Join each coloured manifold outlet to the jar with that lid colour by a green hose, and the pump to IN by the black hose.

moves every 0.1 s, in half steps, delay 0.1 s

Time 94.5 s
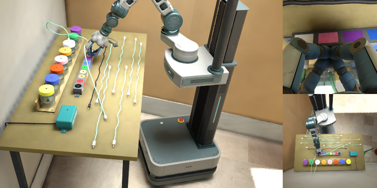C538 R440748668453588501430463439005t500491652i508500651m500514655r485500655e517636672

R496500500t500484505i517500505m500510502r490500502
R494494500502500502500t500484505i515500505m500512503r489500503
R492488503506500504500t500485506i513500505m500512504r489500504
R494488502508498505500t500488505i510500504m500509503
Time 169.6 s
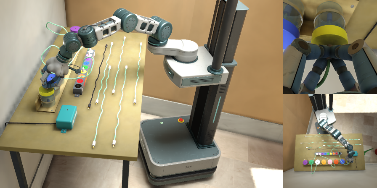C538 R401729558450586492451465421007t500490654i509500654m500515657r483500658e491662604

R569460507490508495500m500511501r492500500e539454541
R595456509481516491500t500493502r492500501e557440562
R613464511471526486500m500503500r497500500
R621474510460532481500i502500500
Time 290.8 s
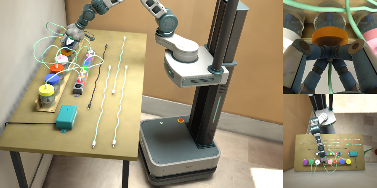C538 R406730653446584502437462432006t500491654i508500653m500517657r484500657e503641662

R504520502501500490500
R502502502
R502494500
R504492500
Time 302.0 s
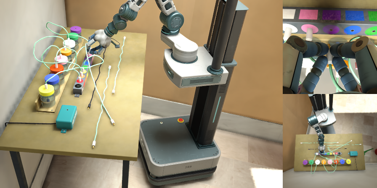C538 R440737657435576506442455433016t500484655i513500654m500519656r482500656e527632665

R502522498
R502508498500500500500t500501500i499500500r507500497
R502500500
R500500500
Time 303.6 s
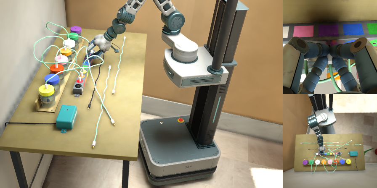C538 R440745657437577501441452435013t500486655i511500653m500518657r482500657e522636666

Ri499500500r509500496
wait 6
R500508500t500502499i497500498m500489495r511500495
R500512502t500506497i491500495m500483491r517500492
R500518502t500506496i490500494m500482490r518500490
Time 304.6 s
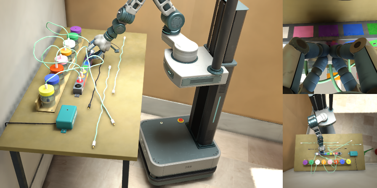C538 R440745657436577501441452435012t500487655i510500653m500518657r483500656e521636666

R500518500t500500499i499500500m500490495r509500496
R502516500t500495502i507500503m500497499r502500499
hold
Rt500497502r501500500
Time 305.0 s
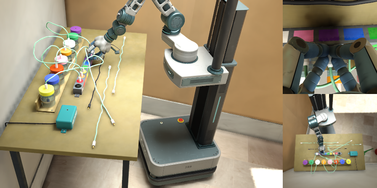C538 R440747657436577501441452435011t500487654i512500654m500516656r485500655e520637666

Rt500501500i496500498m500492496r507500497
Rt500505498i489500494m500485492r514500493
R498504500t500503499i491500496m500488494r512500494
R498500498t500496501i501500500m500497498r503500498
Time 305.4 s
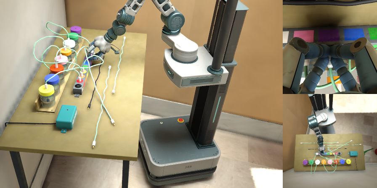C538 R440747657437577501441452435007t500489653i510500653m500515655r485500655e520637666

R496494498502500494500t500489503i511500503m500506501r494500501
R490488501503500486500t500487504i514500504m500510502r490500502
R486484501505500482500t500487504m500511503r489500503
R486484503504500478500t500490503m500509502r491500502
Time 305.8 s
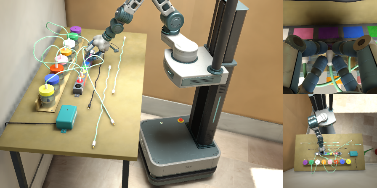C538 R439746657442581502438457434023t500479656i520500656m500521656r479500656e520636666

R490486501505500482500i503500501r497500501
Rt500501500m500502500
hold
Rm500498500
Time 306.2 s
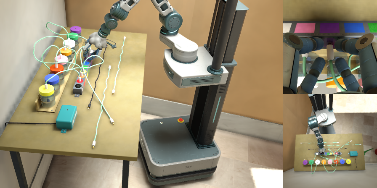C538 R438744657450587504434465433035t500473658i524500657m500527658r475500658e519635666

hold
Rt500501500r501500500
Rt500504500i497500500m500496500r504500500
R500504500500500498500t500512500i488500500m500488500r512500500
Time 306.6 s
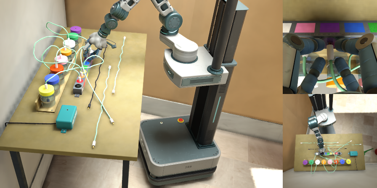C538 R438744657450586504434465433031t500475658i524500657m500525658r475500658e519635666

R500506500t500510500i491500500m500490500r509500500
R500508500t500507497i490500496m500489496r511500496
R502510502t500516491i476500486m500473485r527500485
R504514502t500524485i465500475m500460472r539500472
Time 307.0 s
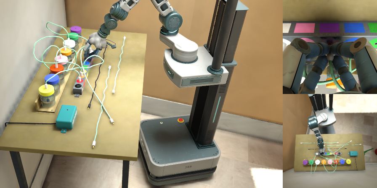C538 R438744657450586503434465433012t500487656i513500655m500518658r483500658e518635666

R506516504t500524484i466500473m500457467r542500467
R506520506i466500472m500457466r542500466
R506524506
R506528506i467500473
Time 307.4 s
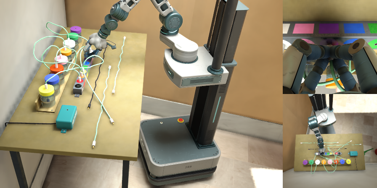C538 R438745657449586503435464433007t500491654i509500653m500517657r485500657e518636666

R506532506
R506536506r541500467
R506540506
R504534504
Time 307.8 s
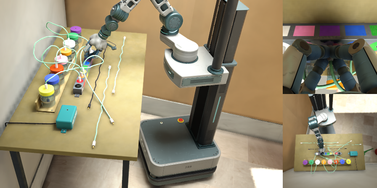C538 R438746657448585503435463434007t500492654i509500653m500517657r485500657e517636666

R504534502
hold
hold
R504518502
R504502502
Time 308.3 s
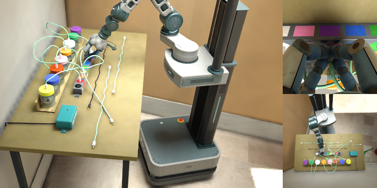C538 R438746657448585503435463434007t500492654i508500653m500517657r485500657e517636666

R504494502
R504492502
R502496502
R502500502
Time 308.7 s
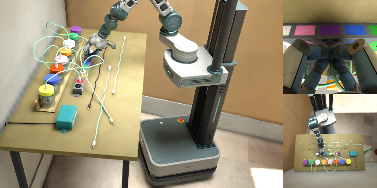C538 R438745657450587503434465433006t500492654i509500654m500517657r486500657e518636666

R504502502
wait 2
R500500502t500518487i470500476m500461470r537500471
R500496500t500505495i486500490m500477485r521500486
R512482501t500490502i508500501m500499497r498500498
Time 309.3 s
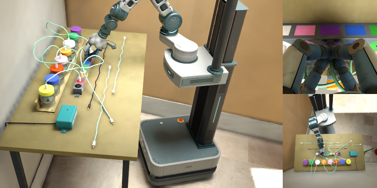C538 R438745657450587503434465433006t500492654i509500654m500517657r486500657e518636666

R528462500498502500500t500485504i516500504m500508500r490500501
R552436496492504499500t500487504m500510501r488500502
R569416491484508497500m500508501r490500502
R587414481475512494500m500503501r496500501
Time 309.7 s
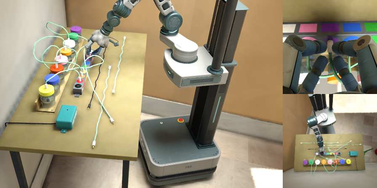C538 R443738657450587502433463435026t500478657i521500657m500522657r479500657e526631668

R598422468469514488500i501500500
R600440444465518485500m500499500r501500500
R592460419460520481500
R572480394458522477500
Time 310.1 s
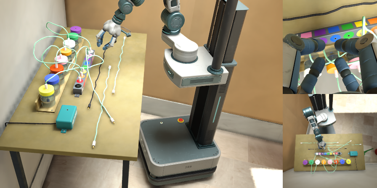C538 R462722650455589489425456451031t500476658i524500657m500525658r475500658e548624675

R553492379458522471500
R536502371457522467500
R524510366457524461500
R515514364458524457500e423518460
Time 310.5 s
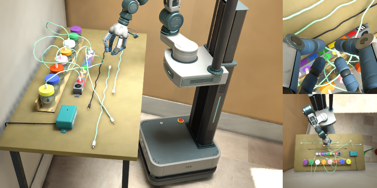C538 R474720626467589469411460477030t500476658i524500657m500525658r475500658e550623674

R509518365460522453500
R506522367464522451500
R497524364466520447500
R493530362470518446500
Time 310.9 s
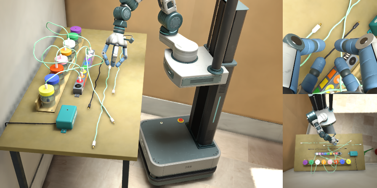C538 R477723598488585449401487501030t500476658i524500657m500525658r475500658e532627665

R493532366474516446500
R494536368478514446500
R492542368480512447500
R492552374484510453500
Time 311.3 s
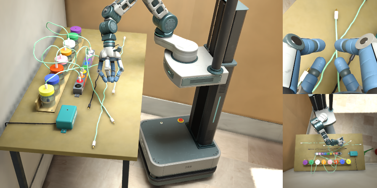C538 R476729570512574434404526512030t500476658i524500657m500525658r475500658e508638649

R497560386487508459500
R501558412490506469500
R504552444494504480500e462566455
R504530474
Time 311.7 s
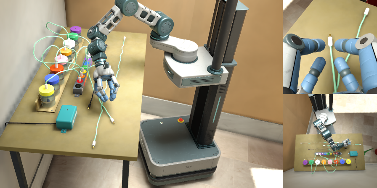C538 R475740547529562427417554513030t500476658i524500657m500525658r475500658e490655631

R501512492
R500502498498500500500
hold
R500500500
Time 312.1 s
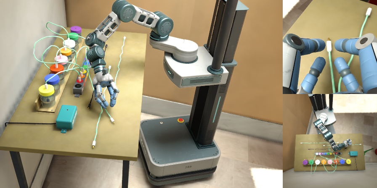C538 R476743544530560426419557513030t500476658i524500657m500525658r475500658e488660629

R503506492
R510518475500496500500
R517532461500492500500
R520542454500492500500
